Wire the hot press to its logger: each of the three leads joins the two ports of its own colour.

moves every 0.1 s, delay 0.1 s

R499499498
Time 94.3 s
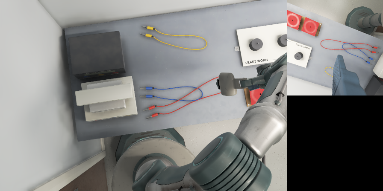C584 R589744288500600501402500480090e532627232

B499496500
B495485500
B490470500
B485457500
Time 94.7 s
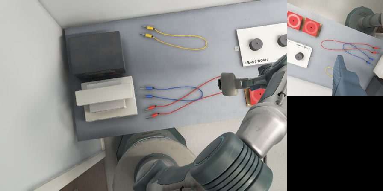C584 R593744287501600501402501480090e538627231

B482448500
B480443500
B481444500
B483450500
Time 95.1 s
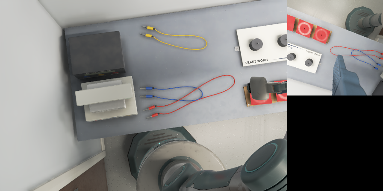C584 R615744284500600501402500480090e555627229

B486460500
B491474500
hold
R496498499
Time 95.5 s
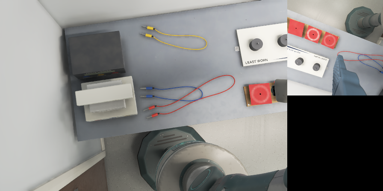C584 R631744283500600501402500480090e573627227

hold
hold
hold
hold
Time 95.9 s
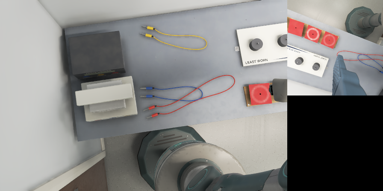C584 R630744283500600501402500480090e573627227

hold
hold
hold
hold
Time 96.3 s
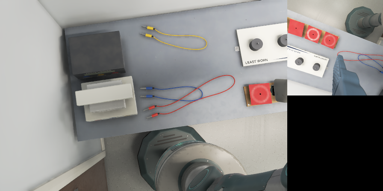C584 R630744283500600501402500480090e573627227

R498501501500500500488
R489514512500500498500
R478528525499499497477
R471536532499499496500
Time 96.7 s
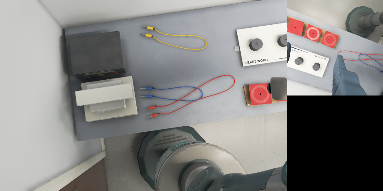C584 R626750288502600500402502479067e574628232

R470537533499499495488
R471536532500499495500
R471536532501499495488
R471536532501499495500
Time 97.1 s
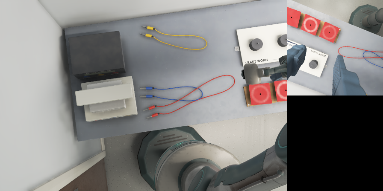C584 R616764300508600498403508478051e574632242

R471536533501498495488
R471536533502498496500
R471537533502499496487
R472537532502499496500
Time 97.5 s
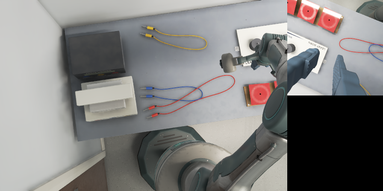C584 R603781316516599499404515477020e571643261

R472537532502499496489
R471537531502498496500
R471537531502498496492
R471536532502498496500
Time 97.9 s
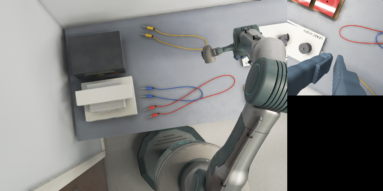C584 R591797330522598501406521475000e565655277

R471536533502499496500
R471536533503499495500
R472537532504498495500
R472538531504498495500
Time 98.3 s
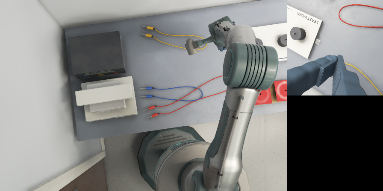C584 R580813344528596504408528474000e556671289

R473538531504498495500
R474540530504498494500
R476541528504498493500
R479542524504498494500
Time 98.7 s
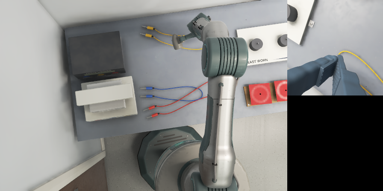C584 R570827355535593508410535474000e549685296

R483537520504499495500
R490523512503499497500
R496508504502499498500
hold
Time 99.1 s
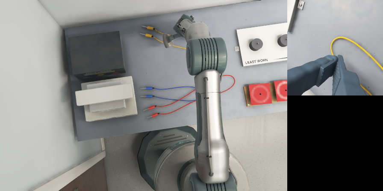C584 R564841362540591511413542474000e541702301

hold
hold
hold
R500497499
R500497498
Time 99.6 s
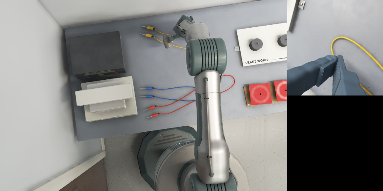C584 R564840362541591512413542474000e541703301

hold
hold
hold
R499509497
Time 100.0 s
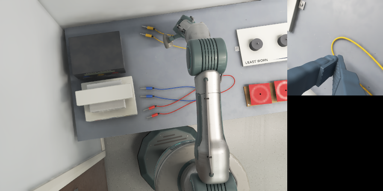C584 R564840362541591512413542474000e541702301

R498520495
R498525495
R498520497501500501500
R499515498
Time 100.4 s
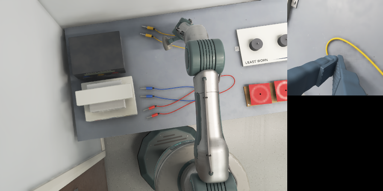C584 R564847361541591512413542474000e541708302

R499510498
R500505498
hold
hold
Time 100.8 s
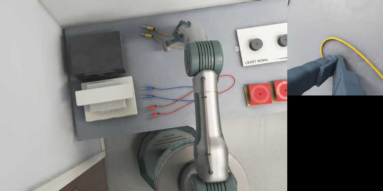C584 R564851361540591513413542474000e541711303

R510502500500499500500
R521501501500497500500
R531501503500495500500
R533501503500493500500
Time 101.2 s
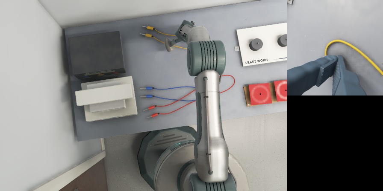C584 R570851362539591514414542471000e545711303

R533501506500493499500
R531501508500494499500
R531501511500495500500
R531501512500495500500
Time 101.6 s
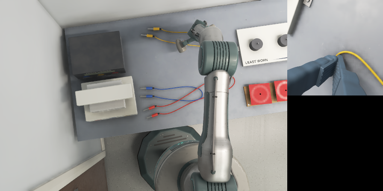C584 R581851365539591517417542464000e552712303

R530501514501495500500
R528501514501495500500
R527501517501496499500
R526501518500496499500
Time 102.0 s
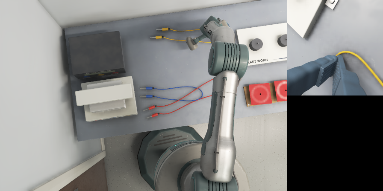C584 R592851370537591520419542458000e560714302

R526501520500495499500
R526501519500495500500
R526502519501495500500
R525502519501494500500
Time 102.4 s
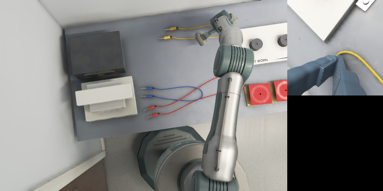C584 R603850378536591521422541453000e567721302

R526502520501493499500
R524502519501494499500
R516502512501496499500
hold
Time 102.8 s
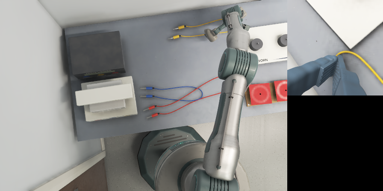C584 R613850386533591525427541446000e573730300

hold
hold
R508502502501496499500
R517501506502492499500
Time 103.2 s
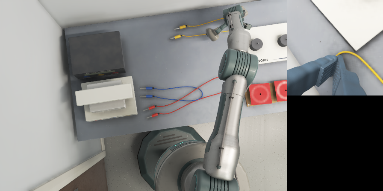C584 R613850387534591525428542446000e573730300

R522501507502491498500
R521501507502491498500
R513501504502494498500
R505501501
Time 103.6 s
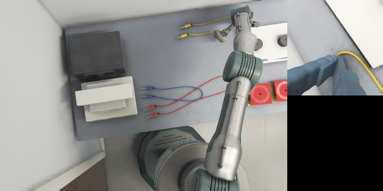C584 R621850390532590531436544438000e577733298

hold
hold
hold
R492485494
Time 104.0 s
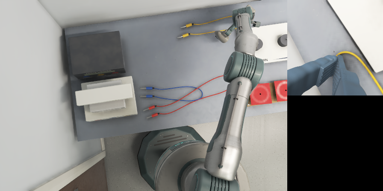C584 R622850390532589532437545437000e578733298

R483469487500500500510
R469459484497497501500
R457464480493495503518
R449471480491494504500
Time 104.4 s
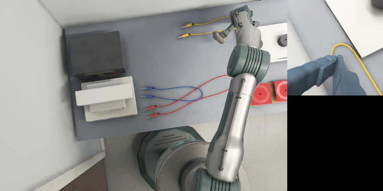C584 R614840385530590531438543435004e576718299

R445475480491494505512
R442479480492493505500
R440481481493493505507
R439484481494493505500
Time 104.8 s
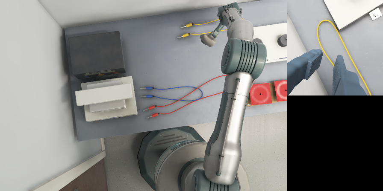C584 R589831377521595522443530424033e565699299

R439485481495494505507
R440487482496494505500
R440489482496494504506
R439490482496493504500
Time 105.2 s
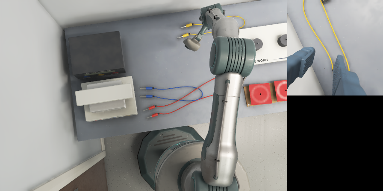C584 R569827372514597519447524418044e556692299

R439490483497493503507
R439491483498493503500
R440491483498493503507
R440492482498493503500
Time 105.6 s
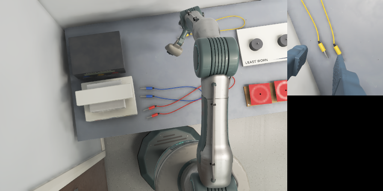C584 R544824365509598516455519413057e544686297

R441491483498493503507
R441492482498493503500
R442491483498493503507
R442491482498493503500
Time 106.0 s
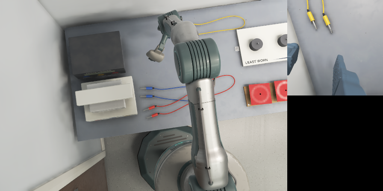C584 R518821358504599514464514408074e527681293

R442490483497493503507
R442490482497493504500
R443489483497493505504
R444489482497493505500
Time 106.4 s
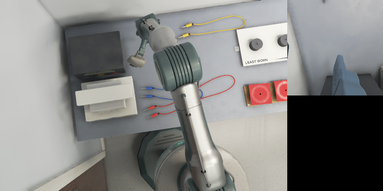C584 R497818352499599511472510405084e518679289

R444489482497493505500
R443489482497493505500
R443489482496493506500
R443490481495493507500
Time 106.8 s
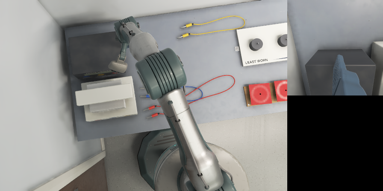C584 R473814345492599506481505402085e508678285

R443491481495493507500
R443492482495493508500
R443492482495492508500
R444494482495491508500
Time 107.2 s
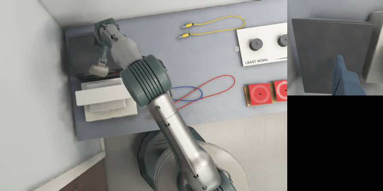C584 R449811338483598498491496400085e498681281

R444495482495491508500
R444498482494490507500
R444500482494489507500
R447504482494488506500
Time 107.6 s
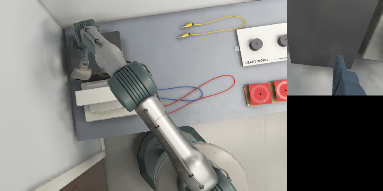C584 R425809331475596487505488401085e489688278

R454506484494489506500
R473504489496493504500
hold
R502497499
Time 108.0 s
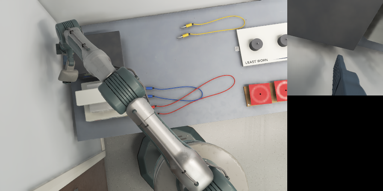C584 R409812325472593477519482403085e482703277

hold
hold
hold
R502499500
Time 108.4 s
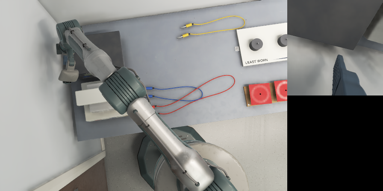C584 R409812325471593478519483403085e482703277

R502499500
hold
hold
hold
R498509499500499500491
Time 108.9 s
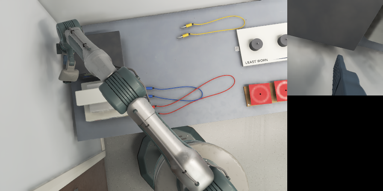C584 R409812326471593478519483403085e482703278

R495519500499499499490
R495523498
R495518497
R497514495
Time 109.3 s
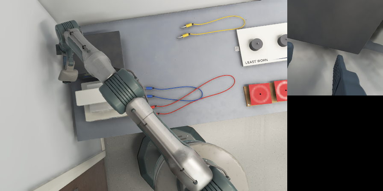C584 R407818326473593476520481404075e481712278

R498512495500500501500
R500511496
R503508497
R510504498
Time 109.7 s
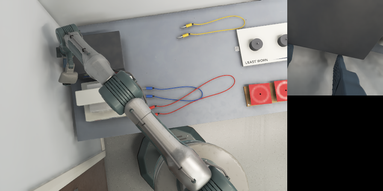C584 R406825325472593476520481404075e480718278

R515499499500499500500
R522497499
R529497500500498499500
R534497502500497499500
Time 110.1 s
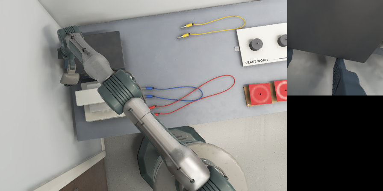C584 R407825324471593476520481404075e480714278

R537497504
R539498506500498499500
R540500508500499499500
R540500509500500498500
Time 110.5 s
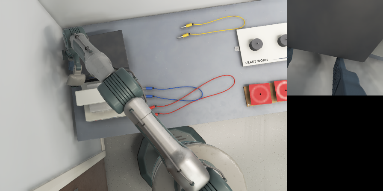C584 R413824322472593475526482405075e483709279

R539501508500500498500
R539502507500499497500
R539502507
R541503508500500497500
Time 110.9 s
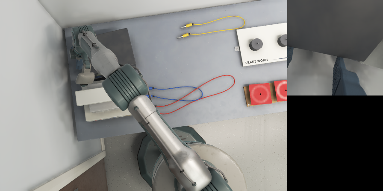C584 R421824323472592474529482406075e486704281

R543503508500500497500
R543504509500500497500
R542505509
R498499497500500500500
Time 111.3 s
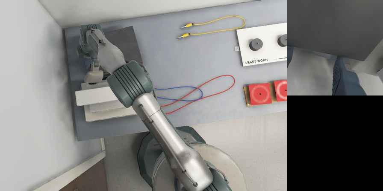C584 R429823324472592473532482407075e490701283

hold
hold
R500499498
hold
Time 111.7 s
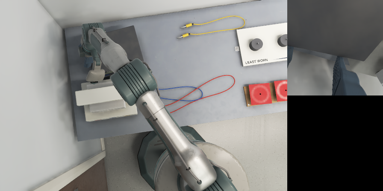C584 R429823325472592473532482407075e489702283

R500499498501500498500
R499501499502500494500
R498505499504500489500
R499508498505500484500
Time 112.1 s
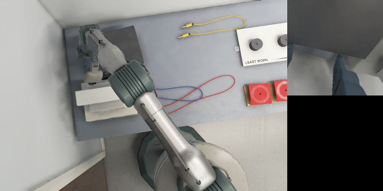C584 R428824324476593474531482407075e488703282

R501509498505500482500
R503509499506500481500
R505508501506499482500
R507505500505499485500
